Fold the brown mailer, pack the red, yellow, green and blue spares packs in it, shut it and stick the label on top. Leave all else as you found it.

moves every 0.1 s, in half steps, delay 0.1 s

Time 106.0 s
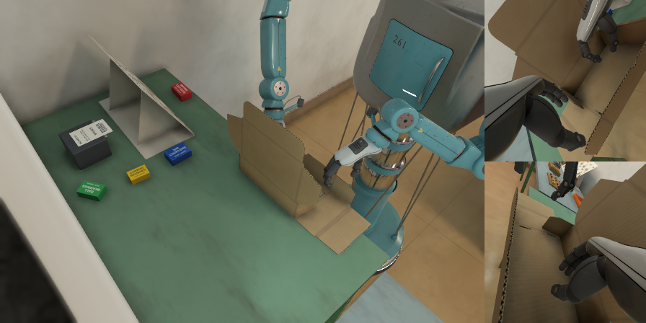C547 R533696432500600499503499400029t515525624i521568625m504569626e532593502 L575681407500600496591502542067t515494624i521412625m504412625e664660408

R500550500 L524562495503458499500e523504516
R500538500 L517566494501466498500e518502508
R500530500 L513554494500474500500e512502507
R502532504i500500501 L508532495500484500500e508502507
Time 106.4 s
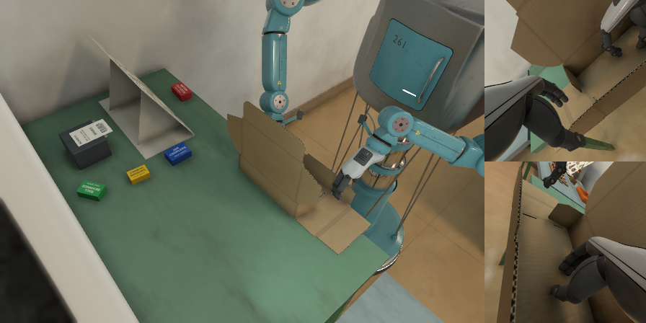C547 R533705431500600499501499400030t515524624i521568625m504569625e534602500 L580692406501600500574499567067t515494624i521412625m504412625e668661410

Rt500504500m500499500
Rt500508499i500498499m500498499
R503532506t500512498i500496499m500497499
Rt500511498m500498499
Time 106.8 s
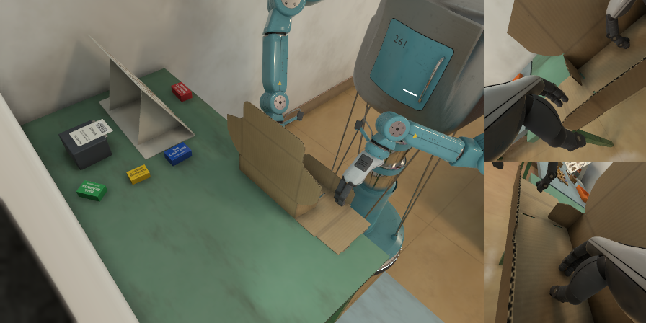C547 R533705431500600500501500400030t516522624i521568625m505567625e535602500 L582696406500600500569500573067t515494624i521412625m504412625e670661411

Rt500512498i499495499
L495502497
L493502496
L491502495
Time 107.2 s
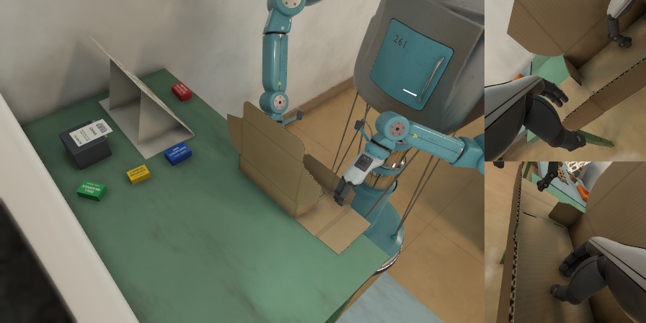C547 R533705432500600501501501400026t516525623i521565624m505565624e535602500 L582696406500600500569500572067t515494624i521412625m504412625e669661411

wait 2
Rt500509499i500499500
hold
L492502490500498500500
Rt500508499 L477502477500492500500
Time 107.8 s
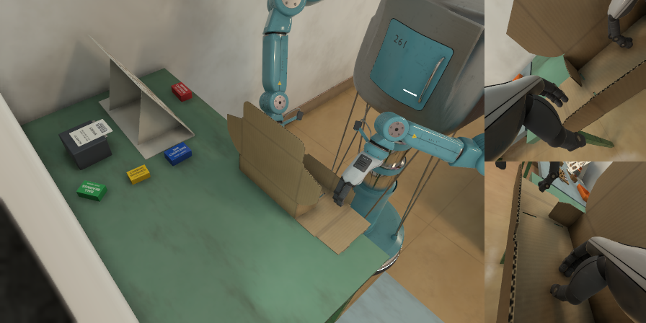C547 R533705432500600501501501400026t516524623i521565624m505565624e535602499 L581696405500600500569500573067t515494624i521412625m504412625e669661411

L459502467501488498500e458494477
L449502465501488498500e443490466
L442502473500492500500e441486463
L437502493500502500500e440482460
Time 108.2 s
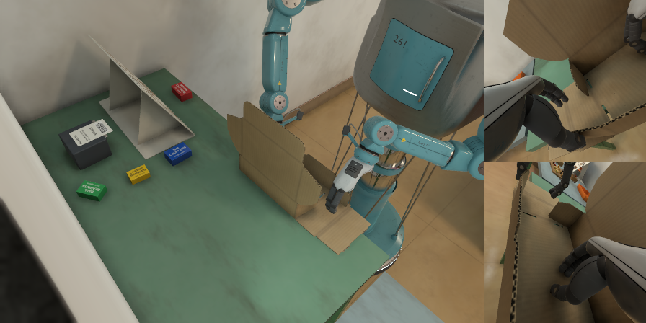C547 R532705431500600501501501400026t516524623i521565624m505565624e535602499 L573696400501600500563499577068t514495624i521412625m504412625e661660407

L435502508500510500500e444480465
L440502523500518500500e451484485
L446502533502520501500t502499500e461490503
L454504538502520501500t503499500
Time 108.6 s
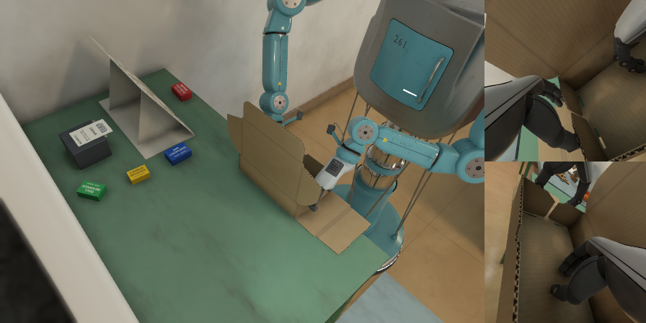C547 R532705431500600501501501400026t516524623i521565624m505565624e535602499 L561696403501600500570499572068t514495624i521412625m504412625e649656401

L465504532502516501500t503499500
L480502518500510500500t503499500i500499500
hold
hold
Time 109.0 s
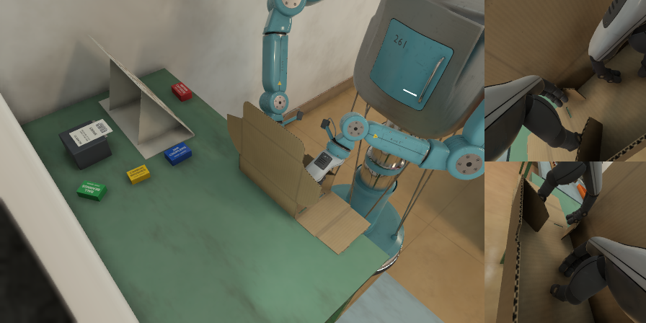C547 R532705431500600501501501400026t516524623i521565624m505565624e535602499 L555696408501600500576499565067t515494624i521412625m504412625e644655403

hold
L496504500t501505500i500495500m500496500
L494504503t501512500i500488500m500491500
L491504507t502515500i500485499m500486500
L491504507t502517498i501482496m500486500
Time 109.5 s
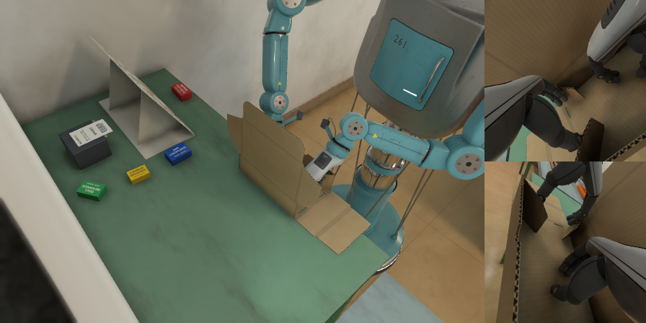C547 R532705431500600501501501400026t516524623i521565624m505565624e535602499 L555696409501600500576499565076t516498624i521407626m504408625e644655403

L490502506t501516495i501487496
L491502507t500513495i501490496
L491502507t500509496i500496498
L491504507i500500499
